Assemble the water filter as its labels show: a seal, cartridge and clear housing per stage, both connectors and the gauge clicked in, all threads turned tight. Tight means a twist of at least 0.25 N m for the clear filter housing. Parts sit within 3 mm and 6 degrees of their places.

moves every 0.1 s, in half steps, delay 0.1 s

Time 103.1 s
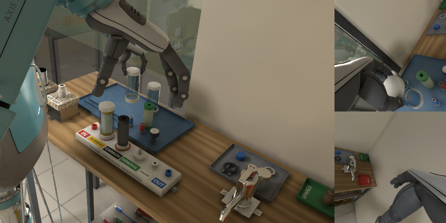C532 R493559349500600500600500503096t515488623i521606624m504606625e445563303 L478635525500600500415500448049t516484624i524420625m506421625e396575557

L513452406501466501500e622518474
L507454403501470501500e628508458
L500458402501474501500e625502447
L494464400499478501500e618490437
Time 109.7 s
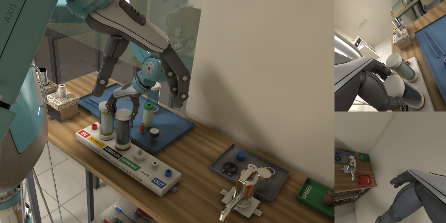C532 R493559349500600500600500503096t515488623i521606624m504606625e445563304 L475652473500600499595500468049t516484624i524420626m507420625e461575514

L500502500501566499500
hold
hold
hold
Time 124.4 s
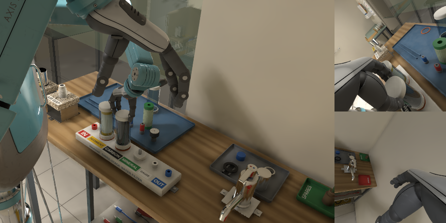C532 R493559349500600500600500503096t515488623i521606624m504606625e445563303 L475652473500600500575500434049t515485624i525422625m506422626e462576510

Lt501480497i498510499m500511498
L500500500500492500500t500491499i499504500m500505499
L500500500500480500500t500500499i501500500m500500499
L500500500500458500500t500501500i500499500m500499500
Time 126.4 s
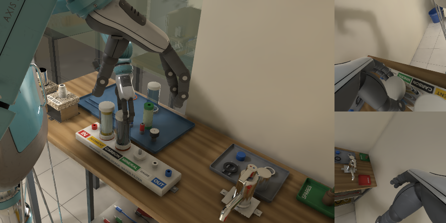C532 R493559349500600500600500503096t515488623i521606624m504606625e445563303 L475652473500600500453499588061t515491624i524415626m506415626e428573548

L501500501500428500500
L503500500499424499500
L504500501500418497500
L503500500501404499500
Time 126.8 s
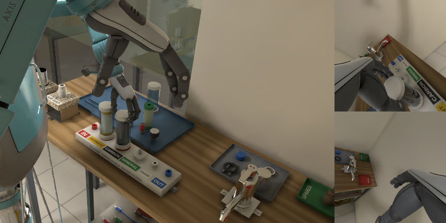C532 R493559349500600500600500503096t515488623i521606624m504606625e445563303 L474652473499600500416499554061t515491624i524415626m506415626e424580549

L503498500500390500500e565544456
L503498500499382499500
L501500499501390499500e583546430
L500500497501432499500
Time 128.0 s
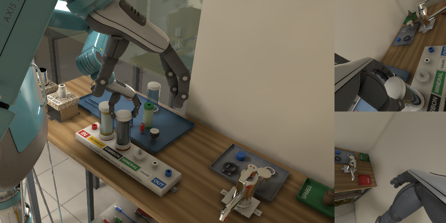C532 R493559349500600500600500503096t515488623i521606624m504606625e445563303 L475652473500600500406500466054t515488624i524419626m506419626e441592536

L500500500500566500500t500487498i499506499m500507498
L500500500500590500500t501472495i499512498m500513496e436454555
L499500501500604500500t502462490i499516497m500517495
L499500501499608501500
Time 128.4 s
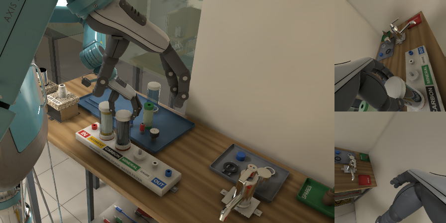C532 R493559349500600500600500503096t515488623i521606624m504606625e445563303 L475652473500600501402500518050t516485624i524421625m506421625e432587545

L500500500499598501500t502463490i498519497m499519495e471458520
L500500500497582500500t502465491i498518497
L500500500499570499500t502470493i498515498m500516496
L500500500500566500500t502477495i499511498m501512497
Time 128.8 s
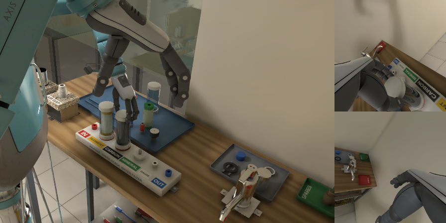C532 R493559349500600500600500503096t515488623i521606624m504606625e445563303 L475652473499600500433500575049t515485624i524421625m505421625e425578549

L501500501500564500500t501483497i499508499m501509498
L501500501500562500500t501488498i499506499m500507498
L500500500500564500500t500490499i499505500m500506499
L500500500500576500500t499488499i499507500m500508499
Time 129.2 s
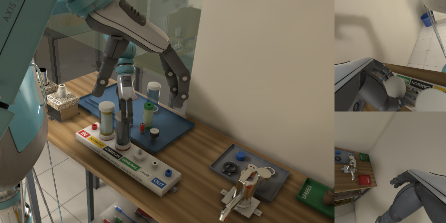C532 R493559349500600500600500503096t515488623i521606624m504606625e445563303 L475652473500600500473500596050t516485624i524420625m506420625e429574547

L500500500500596500500t499480497i499511499m500511498
L499500499499608499500t500469493i499517498m500517496
L499500499499612499500t501466491i498519497m500519495
L499500499500612500500e571510435
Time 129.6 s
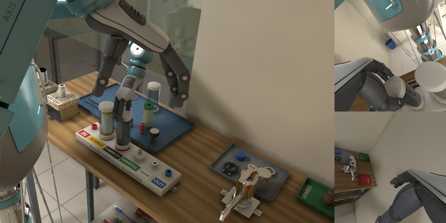C532 R493559349500600500600500503096t515488623i521606624m504606625e445563303 L475652473500600500540500592049t515485624i524421626m506421626e438578541

L500500500500612500500t502470493i498515497m500516496
L500500500500612500500t501475495i499512498m500513497e565498426
L500500500501612499500t501481497i499510499m500511498
L500500500501610499500t501485498i499507499m500508498e547492431
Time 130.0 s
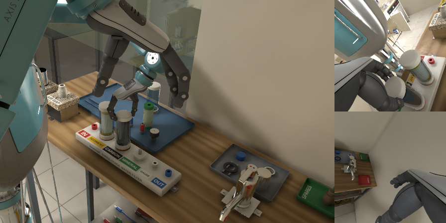C532 R493560349500600499600500503096t515488623i521606624m504606625e445563303 L475652473500600499594500535049t515485625i524421626m506421626e452580527

L500500500501610499500t500489498i499505499m500507498
L500500500501612499500t500491499i499504499m500506499e532486442
L500500500501612499500t500489499i499505500
L500500500500582500500t500481497i499509499m500510498
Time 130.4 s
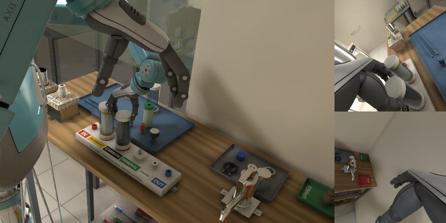C532 R493559349500600500600500503096t515488623i521606624m504606625e445563303 L475652473500600499590500457051t515486624i524421625m506421626e460578514

L500500500500538500500t501471494i499514498m500515496
L500500500500510500500t502465491i498518497m500518495
Lt502467491i498516497m500517495
Lt502470493i498515498m500516496
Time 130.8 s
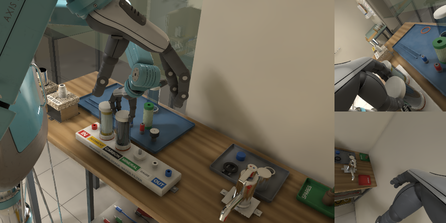C532 R493559349500600500600500503096t515488623i521606624m504606625e445563303 L475653473500600499575500434049t515485624i524422625m506421626e462577511

L500500500500496500500t501480497i499510499m500510498
L500500500500488500500t500494500i500503500m500503500
L500500500500472500500t500501500i500499500m500499500
L500500500500448500500t500501500e492502517
L500500500500426500500t501501500i500498500m500498500
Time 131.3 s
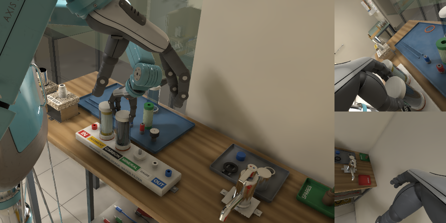C532 R493559349500600500600500503096t515488623i521606624m504606625e445563303 L475652473500600500581500441052t515487625i525421626m506420626e462578511

L500500500500406500500t501502500i500498500m500498500
L500500500500394500500t501504500i499495500m500495500e471510552
L499500501500390500500i499496500m500497500
L499500501500390500500t500502500i499498500e456502566
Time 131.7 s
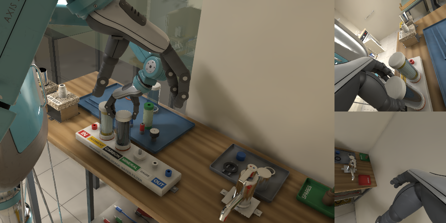C532 R493559349500600500600500503096t515488623i521606624m504606625e445563303 L475653473500600500600500501057t515489625i524418626m506417626e458579519

L499500501499390501500
L500500500500390500500
L500500500500390500500e429496571
L500500500500390500500t500499500m500500499
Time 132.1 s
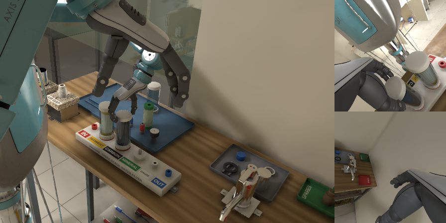C532 R493559349500600500600500503096t515488623i521606624m504606625e445563303 L475653473500600500569500573061t515491625i524415626m506415626e447580533

L499500501499392499500e429482557
L499500501499396499500
L500500500499410499500
L499500499499424501500
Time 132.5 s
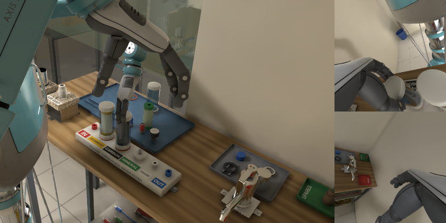C532 R493559349500600500600500503096t515488623i521606624m504606625e445563303 L475653474500600501498499600061t515491625i524415626m506416625e433577545

L499500499499434501500
L499498499500436500500
L499500499500434500500
L501500499499434499500
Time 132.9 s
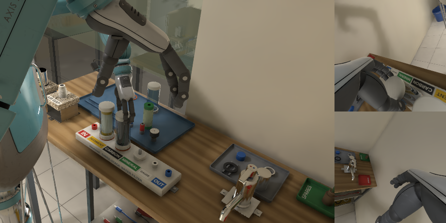C532 R493559349500600500600500503096t515488623i521606624m504606625e445563303 L475653473500600501449499586060t515491625i524415626m506415625e427575549

L503500500499430499500
L503500500500416500500
L503500500500402500500
L503498500500394497500e556540462
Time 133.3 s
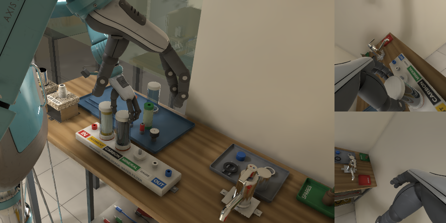C532 R493559349500600500600500503096t515488623i521606624m504606625e445563303 L474653473499600500413499549060t515491625i524415626m506415625e425582549

L503498500500390497500
L503500500500388500500
L501500499501396501500e577548422
L499500499503432500500
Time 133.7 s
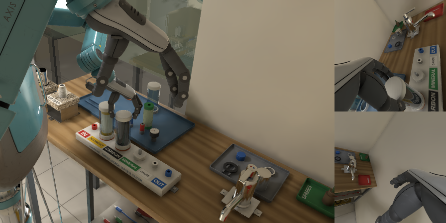C532 R493559349500600500600500503096t515488623i521606624m504606625e445563303 L475652473500600499403500474060t515491625i524415626m506415625e438591539

hold
L499502501
hold
hold
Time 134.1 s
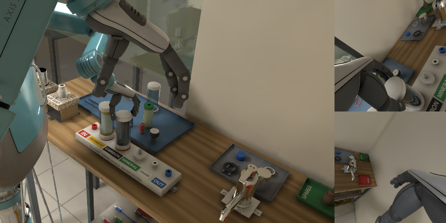C532 R493559349500600500600500503096t515488623i521606624m504606625e445563303 L475652473500600500416500446060t515491625i524415626m506415625e444595532

hold
L500500500500508500500t500498500i500502500m500503501
L500500500500520500500t500496500i500504500m500505501
L500500500500536500500m500505500
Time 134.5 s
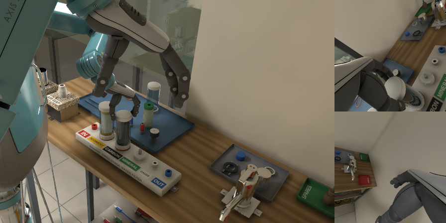C532 R493559349500600500600500503096t515488623i521606624m504606625e445563303 L475652473500600500414500448060t516490625i524416626m506416625e444595532

L500500500500552500500t500496500i500504500m500505500
L500500500499578501500t499501500i500501500m500501500e444460558
L500500500499600501500t500487498i500506499m500507498
L499500501500610500500t501473495i499512498m500513496
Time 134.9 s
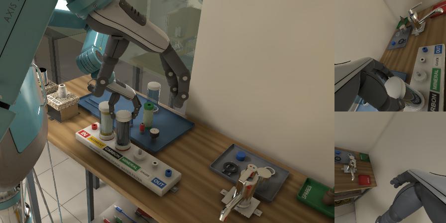C532 R493559349500600500600500503096t515488623i521606624m504606625e445563303 L475653473500600500403500475053t516488625i524419626m506420626e437590540

L499500501500610500500t502463490i499518496m499518494e440452542
L499500501497596500500i499517497e466452523
L500500500497582500500t501464490i498520497m500521495
L500500500499574501500t501466491i498519497m500520495
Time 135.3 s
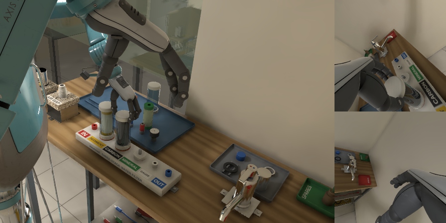C532 R493559349500600500600500503096t515488623i521606624m504606625e445563303 L475653473500600501417499556049t517485624i524421625m506421625e425580549

L500500500500568500500t500469492i498517497m500518495
L501500501500564500500t500475495i499513498m500514497
L501500501500562500500t499482497i499509499m500511498
L501500501500566500500t499488498i500506499m501508498
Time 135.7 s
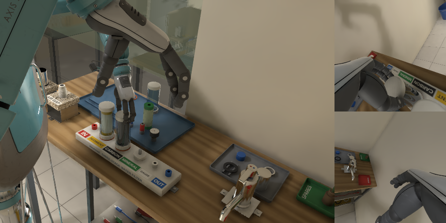C532 R493559349500600500600500503096t515488623i521606624m504606625e445563303 L475653473499600500454499589049t516485624i524421625m506421625e428574548

L501500501500578500500t498491499i500505500m501506499
L500500500500590500500t497493499i500505500
L500500500500600500500t498487498i499508499m500509498
L500500500500610500500t499476496i498513498m499514497
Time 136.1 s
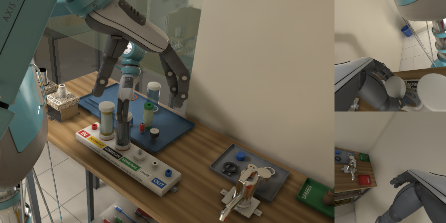C532 R493559349500600500600500503096t515488623i521606624m504606625e445563303 L475653473500600500506500600051t517486624i524420626m507420626e435576544

L500500500500616500500t500464490i498519496m499520494e574512435
L500500500500618500500t500463490i498519496
L500498500501618501500t500464490e566502422
L500498500501616501500t499467492i498518497m500518495
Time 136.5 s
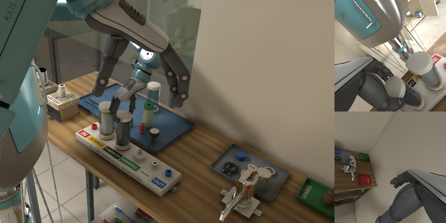C532 R493559349500600500600500503096t515488623i521606624m504606625e445563303 L475653473501600499575500566049t517485624i524421625m506421626e449579532

L499500501503618500500t496472494i499515498m501515496e549492429
R499500501 L499500501500492500500t488479496i500512499m502511497
Lt482480495
Lt484478495
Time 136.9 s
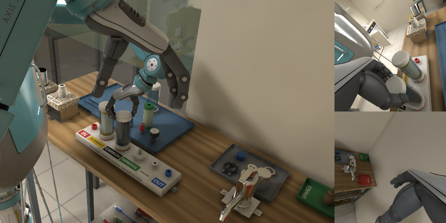C532 R493560348500600500600500503096t515488623i521606624m504606625e445563304 L475653473500600500598500520048t525485625i524422625m505422625e456579522

L502500491t494479496
hold
Lt495481497i499508499m501511498
Lt497492499i499503499m500505499
